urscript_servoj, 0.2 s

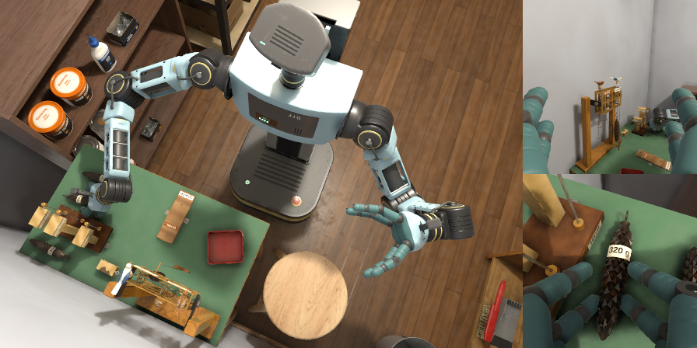R joints 40 63 -46 99 -151 96 5, 512 -486 27, 23 -60 -76, -94 -35 0, 32, tips 18 -24 131, 19 24 131, -19 16 130, -19 -16 131. L joints 24 35 40 127 -68 76 -105, 389 276 437, 55 -82 18, -83 -55 0, 112, tips 19 66 131, 19 -66 131, -19 -66 131, -19 66 131. Torso joints 568. Base. Camera 555 115 1237, -26 -11 -96, -37 93 0
servoj([0.7061, 1.0936, -0.7988, 1.7278, -2.6274, 1.6675, 0.0839]) # right
rq_move(182) # right
set_thumb([0.018, -0.024, 0.131]) # right
set_index([0.019, 0.024, 0.131]) # right
set_middle([-0.019, 0.016, 0.130]) # right
set_ring([-0.019, -0.016, 0.131]) # right
servoj([0.4103, 0.6181, 0.7054, 2.2079, -1.1935, 1.3232, -1.8320]) # left
rq_move(0) # left
set_thumb([0.019, 0.066, 0.131]) # left
set_index([0.019, -0.066, 0.131]) # left
set_middle([-0.019, -0.066, 0.131]) # left
set_ring([-0.019, 0.066, 0.131]) # left
set_torso([0.568])
set_base([0.000, 0.000, 0.0000])

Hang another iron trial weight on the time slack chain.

servoj([0.6993, 1.1001, -0.7974, 1.7485, -2.6165, 1.6660, 0.0819]) # right
set_thumb([0.018, -0.023, 0.130]) # right
set_middle([-0.019, -0.001, 0.123]) # right
set_ring([-0.019, -0.001, 0.124]) # right
